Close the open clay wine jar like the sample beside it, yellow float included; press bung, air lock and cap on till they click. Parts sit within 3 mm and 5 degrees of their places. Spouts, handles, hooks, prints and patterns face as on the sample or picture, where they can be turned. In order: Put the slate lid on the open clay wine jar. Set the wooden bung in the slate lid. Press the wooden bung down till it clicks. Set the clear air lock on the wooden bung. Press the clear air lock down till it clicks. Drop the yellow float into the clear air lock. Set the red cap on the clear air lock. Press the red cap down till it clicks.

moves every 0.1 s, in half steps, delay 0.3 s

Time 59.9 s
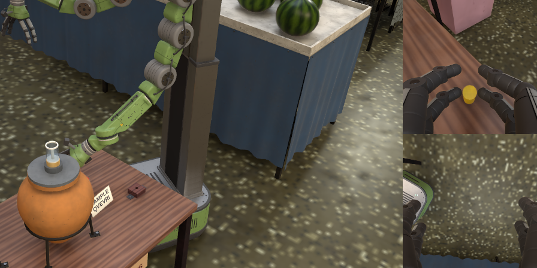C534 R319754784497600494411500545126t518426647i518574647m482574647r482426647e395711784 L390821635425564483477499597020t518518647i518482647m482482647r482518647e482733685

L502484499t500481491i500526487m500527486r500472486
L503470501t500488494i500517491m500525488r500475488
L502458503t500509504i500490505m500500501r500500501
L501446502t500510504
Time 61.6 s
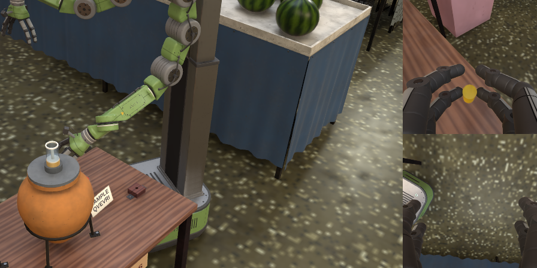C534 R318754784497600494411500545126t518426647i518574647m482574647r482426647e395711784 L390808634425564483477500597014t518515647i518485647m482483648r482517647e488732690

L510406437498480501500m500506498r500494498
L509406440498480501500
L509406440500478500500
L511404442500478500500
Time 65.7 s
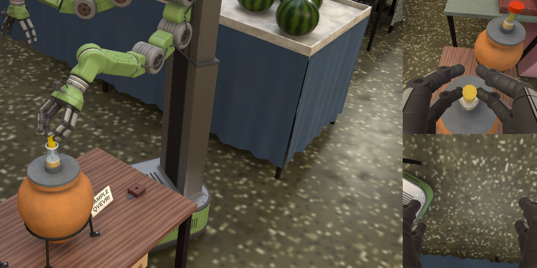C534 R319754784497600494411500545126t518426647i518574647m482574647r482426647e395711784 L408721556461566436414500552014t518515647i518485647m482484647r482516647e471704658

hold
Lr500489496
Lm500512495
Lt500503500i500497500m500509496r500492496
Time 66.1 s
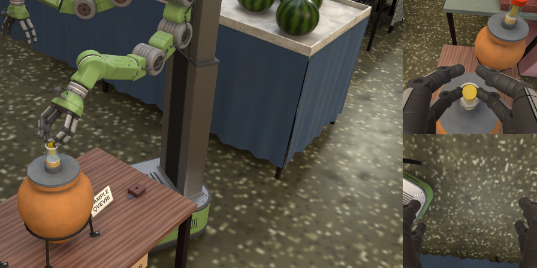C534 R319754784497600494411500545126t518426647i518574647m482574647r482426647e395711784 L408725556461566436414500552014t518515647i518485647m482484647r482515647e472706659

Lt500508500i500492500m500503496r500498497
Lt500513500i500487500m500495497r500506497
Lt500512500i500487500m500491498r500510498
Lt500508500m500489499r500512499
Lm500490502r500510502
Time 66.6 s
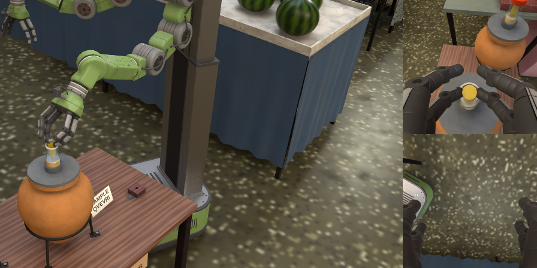C534 R319754784497600494411500545126t518426647i518574647m482574647r482426647e395711784 L408726556461566436414500552020t518518647i518482647m482484646r482516646e472706659

Lm500493502
Lm500496502r500503502
hold
hold
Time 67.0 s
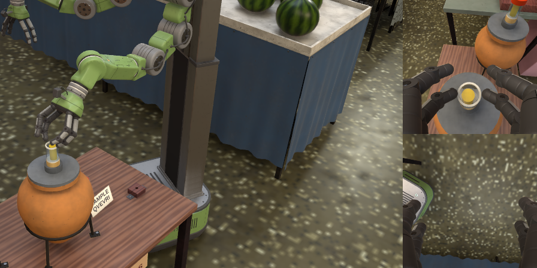C534 R319754784497600494411500545126t518426647i518574647m482574647r482426647e395711784 L408726556461566436414500552044t518530647i518470647m482474644r482527645e472706659

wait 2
L504498502
hold
L503498501
hold
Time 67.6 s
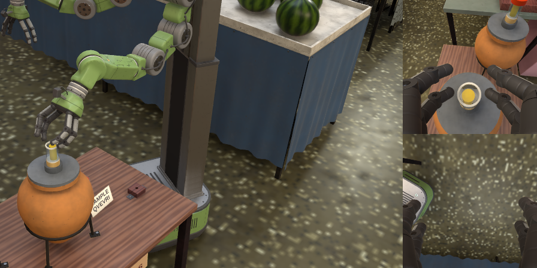C534 R319754784497600494411500545126t518426647i518574647m482574647r482426647e395711784 L408726556461566436414500552045t518530647i518469647m482470646r482530646e472706659

hold
L503488501t500503500i500497500m500497500r500503500
L503478505t500508500i500492500m500491500r500509500
L509472528502504499500t500513500i500487500m500486500r500514500
L514474556505508497500t500516500i500483500m500483500r500517500
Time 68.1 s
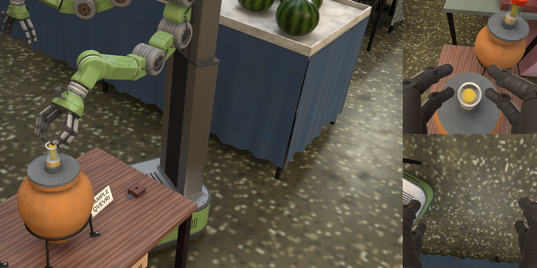C534 R319754784497600494411500545126t518426647i518574647m482574647r482426647e395711784 L408726556461566436414500552045t518530647i518469647m482470646r482530646e472706659

L512484580507514495500t500517500i500483500m500483500r500517500
L500500595508518497500
L487528597508518497500
L474550589505518497500
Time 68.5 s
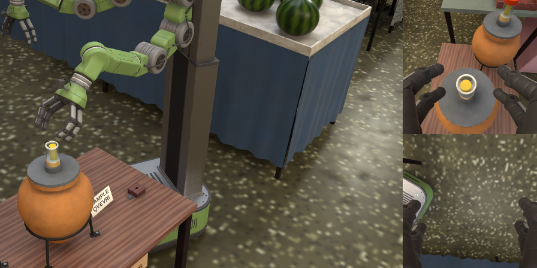C534 R318754784497600494411500545126t518426647i518574647m482574647r482426647e395711784 L410720563460567438416500555076t518546647i518454647m482454647r482546647e473705662

L466568577503520498500
L464578567502520499500
L466584560502518499500
L468586556501518502500
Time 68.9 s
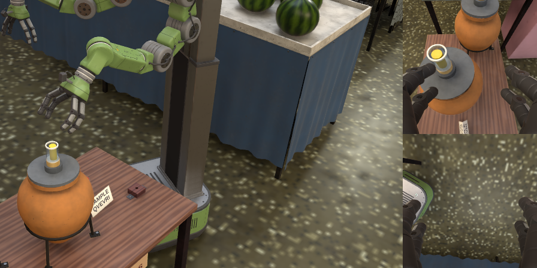C534 R319754784497600494411500545126t518426647i518574647m482574647r482426647e395711784 L407727582454570446424500565093t518555647i518446647m482446646r482554647e478709673

L471588552499518503500
L474592550499518503500
L478594549499518503500
L484596547499518503500
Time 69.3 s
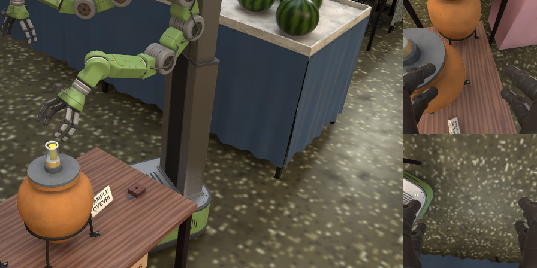C534 R318754784497600494411500545126t518426647i518574647m482574647r482426647e395711784 L399745595447571453433500575093t518555647i518446647m482446646r482554647e481715681

L489598547498518504500
L493596546498518504500
L499596547498518504500
L506596547498520504500
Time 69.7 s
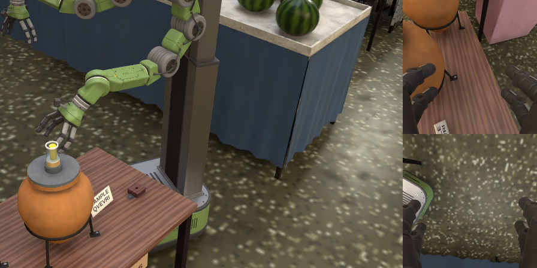C534 R318754784497600494411500545126t518426647i518574647m482574647r482426647e395711784 L394765605441570460443500582093t518555647i518446647m482446646r482554647e485720686

L514596549498520504500
L521594548499520503500
L530592550499520503500
L535588551498520504500
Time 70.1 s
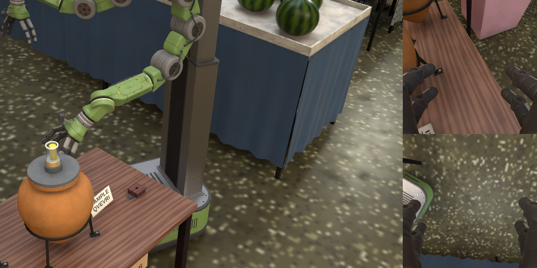C534 R318754784497600494411500545126t518426647i518574647m482574647r482426647e395711784 L394785615434568467455500589093t518555647i518446647m482446646r482554647e488725689

L544586552498522504500
L549580549498522504500
L555574547499520503500
L556564546499518503500
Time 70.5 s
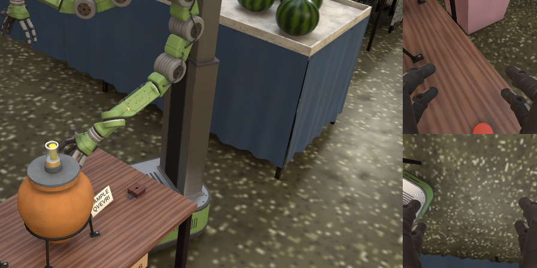C534 R318754784497600494411500545126t518426647i518574647m482574647r482426647e395711784 L400804626429566476468500595093t518555647i518446647m482446646r482554647e491730692

L552550539498516501500
L542536529498512501500
L524520517
L510508508500504500500
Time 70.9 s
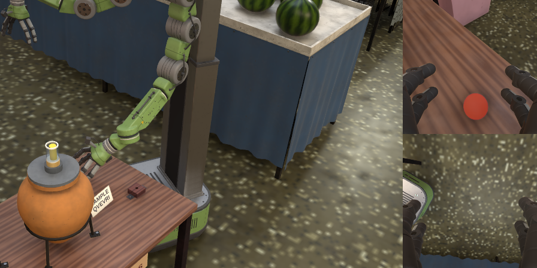C534 R318754784497600494411500545126t518426647i518574647m482574647r482426647e395711784 L411819636425565486481499598093t518555647i518446647m482446646r482554647e494733695

L502500499500502500500
hold
L500502500t500495500i500502500m500503500r500497500
L493514500t500490500i500508500m500509500r500492500
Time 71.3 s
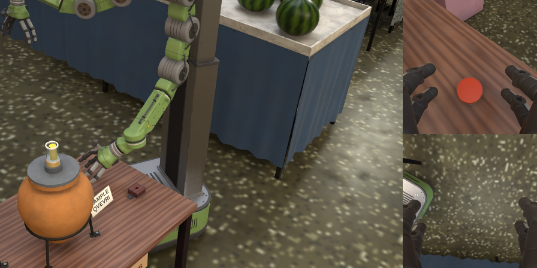C534 R319754784497600494411500545126t518426647i518574647m482574647r482426647e395711784 L415823639424564489486500599093t518555647i518446647m482446646r482554647e494734697

L487526499t500487500i500511500m500513500r500488500
L486528497i500511500m500512500r500488500
L492526498i500512500m500512500r500488500
L497518499t500497500i500512500m500512500r500488500
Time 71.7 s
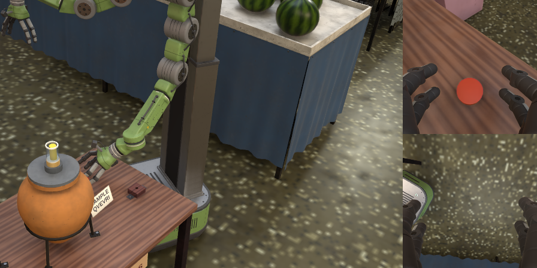C534 R319754784497600494411500545126t518426647i518574647m482574647r482426647e395711784 L414825639424564490486500599081t518548647i518450647m482451646r482550647e494734695

L501510502t500496500i500512500m500512500r500488500
L503502501t500492500i500511500m500506500r500490500
Lt500488500i500505500m500505500r500495500
Lt500497499i500505499m500505499r500495499
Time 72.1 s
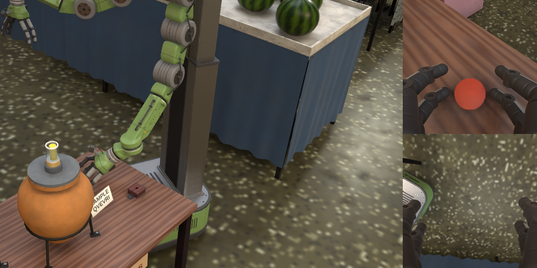C534 R318755784497600494411500545126t518426647i518574647m482574647r482426647e395711784 L412830639424564490486500599060t518540647i518465647m482466646r482535647e490735690

Lt500489497i500520494m500522494r500479494
L500492500t500478491i500537483m500539483r500462483
L502484499t500469486i500543474m500549472r500451472
L502470499t500505503i500483505m500501500r500499500
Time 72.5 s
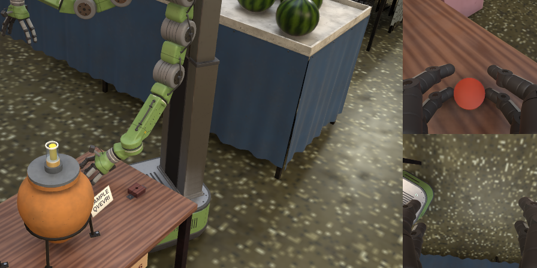C534 R319754784497600494411500545126t518426647i518574647m482574647r482426647e395711784 L413830639424564490486500599042t518531646i518473646m482471646r482529647e490735690

L503458501t500514507i500472512m500501501r500499501
L501446502i500473511
L500446500
L500462500m500504500r500496500
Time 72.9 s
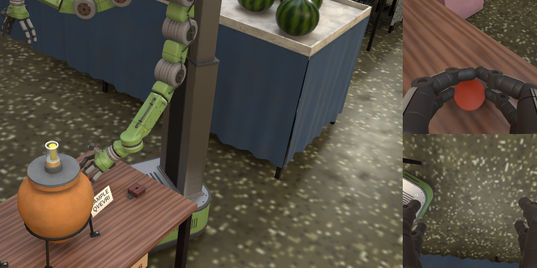C534 R318754784497600494411500545126t518426647i518574647m482574647r482426647e395711784 L412826639424564489486500599008t518517643i518493640m482472646r482528646e492734692

Lr500496499
Lm500505499r500495499
Lm500506499
Lr500495499
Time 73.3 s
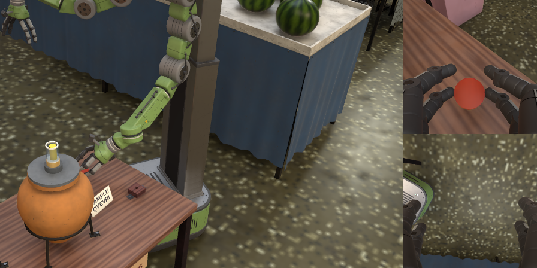C534 R319754784497600494411500545126t518426647i518574647m482574647r482426647e395711784 L413817639424565489486500599036t518526646i518474646m482471647r482529647e495733698

Lr500494498
L495490489500498500500m500507498
L484474470500494500500
L472454449500490500500m500508498r500493499
L468442437500488500500
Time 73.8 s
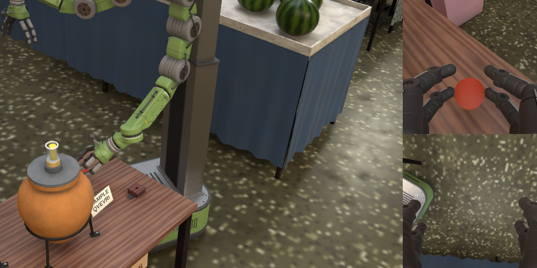C534 R318754784497600494411500545126t518426647i518574647m482574647r482426647e395711784 L412817639424564490486500599036t518526646i518474646m482471647r482529647e495733698

L468430430501484502500m500508498r500492499
L472422432501482502500
L479416434500482500500r500491498
L483412437500482500500m500509498r500490498
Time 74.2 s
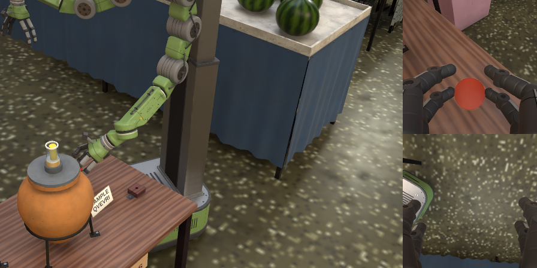C534 R318754784497600494411500545126t518426647i518574647m482574647r482426647e395711784 L407809630425564485480500598037t518526646i518474646m482472647r482529647e493732694

L488410440500482500500
L492408442500480500500
L498408445500480500500r500489498
L502404447500480500500
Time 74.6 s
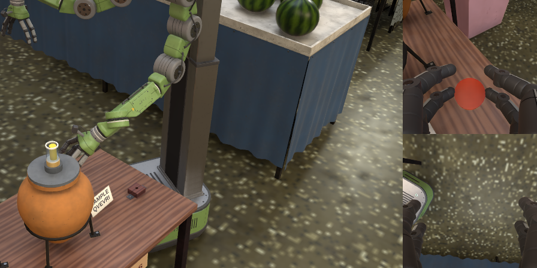C534 R318754784497600494411500545126t518426647i518574647m482574647r482426647e395711784 L402792615427564476468499595037t518526646i518474646m482472647r482529647e490729690

L507404451500478500500m500510497r500489497
L510404452500478500500r500488497
L513404452500478500500m500511497e486484480
L516402453500478500500r500488497e486486476
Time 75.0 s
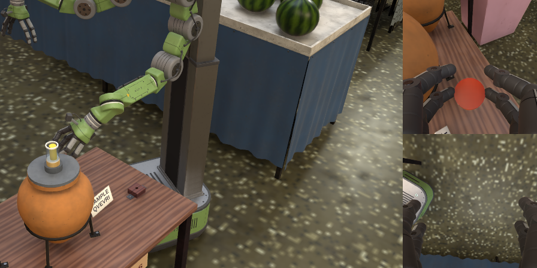C534 R318755784497600494411500545126t518426647i518574647m482574647r482426647e395711784 L400773603431564466455499589037t518526646i518474646m482472647r482529647e488725687

L519404450500478500500
L521404449499478498500m500512498r500487497
L522408448499476498500
L524408447500474500500m500513497
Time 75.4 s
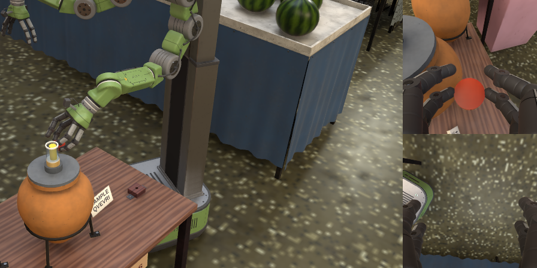C534 R319755784497600494411500545126t518426647i518574647m482574647r482426647e395711784 L403753593438564456441499581037t518526646i518474646m482472647r482528647e486722684

L524414440500474500500
L523420431500474500500r500487496
L516438421500476500500m500514497r500486496
L508462414500478500500
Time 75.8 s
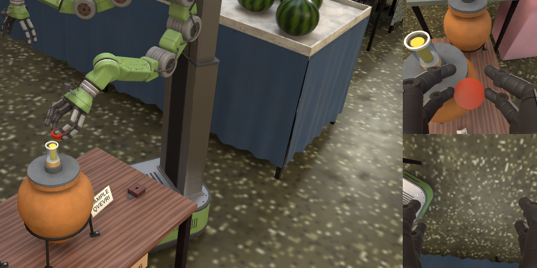C534 R318754784497600494411500545126t518426647i518574647m482574647r482426647e395711784 L407734582446564446428499570037t518526646i518474646m482471647r482528647e482716677

L502486418500482500500m500515496
L494504431500488500500
L494510456r500486496
L497506482497498499500m500516496
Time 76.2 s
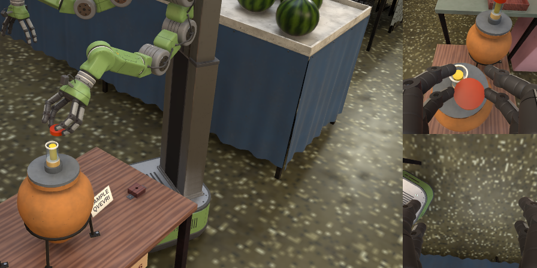C534 R319754784497600494411500545126t518426647i518574647m482574647r482426647e395711784 L410721565456565437417499556037t518526646i518474646m482471647r482528647e475709665

L502502499
Lr500485496
Lm500517495
hold
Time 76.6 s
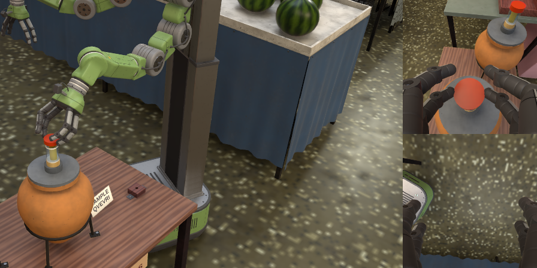C534 R318754784497600494411500545126t518426647i518574647m482574647r482426647e395711784 L409722555460565435414499552037t518526646i518474646m482471647r482528647e472706658

hold
L500502500m500518495
Lr500484496
hold
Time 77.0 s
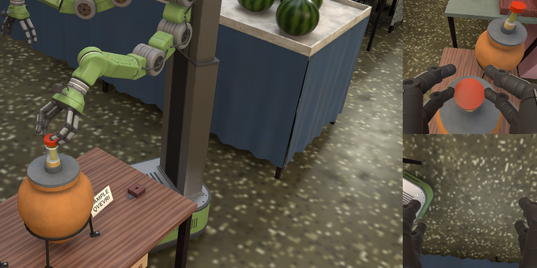C534 R319754784497600494411500545126t518426647i518574647m482574647r482426647e395711784 L409722555460564434414500552037t518526646i518474646m482472647r482528647e472706659

hold
L501504504m500519495
L499510506
L501514504r500483495
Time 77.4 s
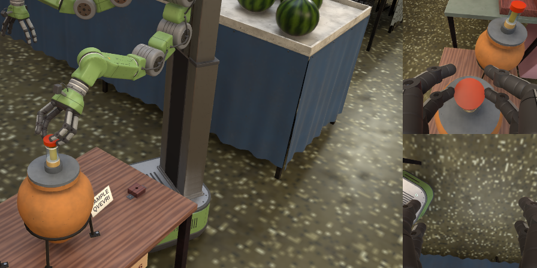C534 R319754784497600494411500545126t518426647i518574647m482574647r482426647e395711784 L408722555460564434414500552037t518526646i518474646m482472647r482528647e472706659

L501514502
L503514501m500519495r500482495
L503512501
L503512501
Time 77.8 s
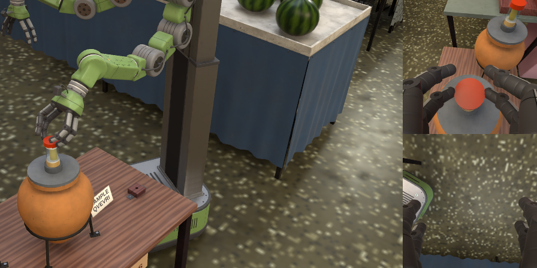C534 R319754784497600494411500545126t518426647i518574647m482574647r482426647e395711784 L408724556460564435414500552037t518526646i518474646m482472647r482528647e472707659

L501510502m500520494
L497504499r500481494
L493502497
hold
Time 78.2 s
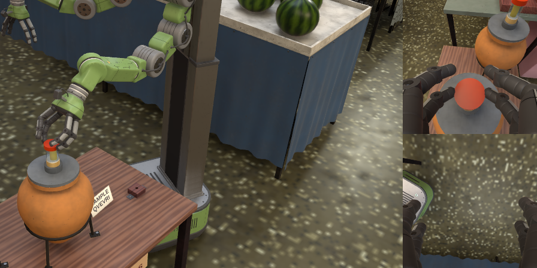C534 R319754784497600494411500545126t518426647i518574647m482574647r482426647e395711784 L408727556460564434414500552037t518526646i518474646m482472647r482528647e472708660

hold
L497502499m500521494r500481495
Lm500522494
Lt500504500i500497500m500519494r500484495
Lt500509500i500491500m500513496r500491497
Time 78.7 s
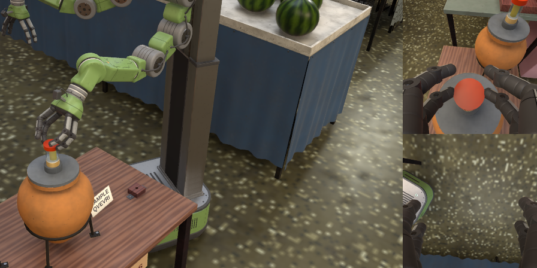C534 R319754784497600494411500545126t518426647i518574647m482574647r482426647e395711784 L408727555461564434414500552037t518526646i518474646m482472647r482527646e472708659

Lt500514500i500486500m500506497r500498498
L497502499501500502500t500512500i500487500m500501498r500503499
Lt500508500i500491500m500499499r500506500
Lm500497500r500508501
Lm500496500r500511501
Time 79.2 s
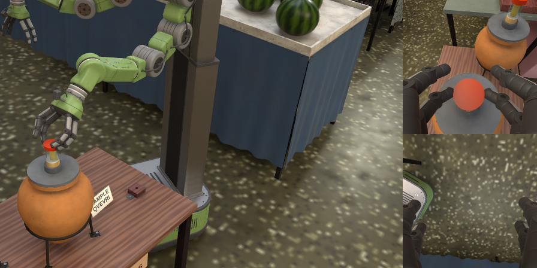C534 R319754784497600494411500545126t518426647i518574647m482574647r482426647e395711784 L407727555461565434414500552058t518537647i518464647m482470646r482528645e471708659

L501498502m500494501r500510501
Lm500493501
Lm500493501
Lm500494501
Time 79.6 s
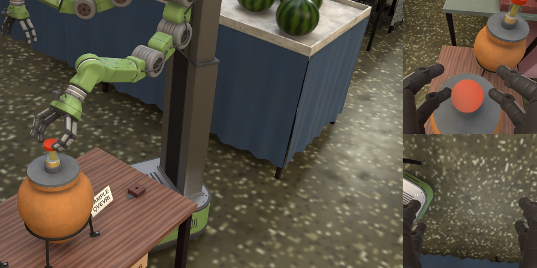C534 R318754784497600494411500545126t518426647i518574647m482574647r482426647e395711784 L407728555460565435414500552069t518543647i518458647m482466645r482537646e471708659

hold
Lm500498500
hold
hold
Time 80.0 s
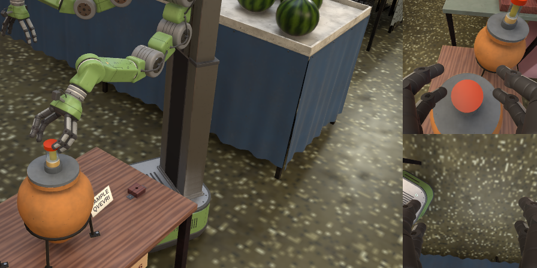C534 R319754784497600494411500545126t518426647i518574647m482574647r482426647e395711784 L407728555460565435414500552069t518543647i518458647m482458647r482542647e471708659

hold
hold
L504496502
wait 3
L504480499t500494500i500506500m500506500r500494500
L506464498t500489500i500511500m500511500r500489500
L507466500t500488500i500512500m500512500r500488500
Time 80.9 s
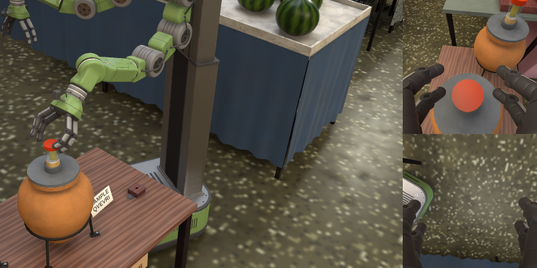C534 R319754784497600494411500545126t518426647i518574647m482574647r482426647e395711784 L407727555460565435414500552069t518543647i518458647m482457647r482542647e472708659

L504484502t500488500i500512500m500512500r500488500
L503494501t500488500i500512500m500512500r500488500
Lt500488500i500512500m500512500r500488500
Lt500496499i500507499m500507499r500493499
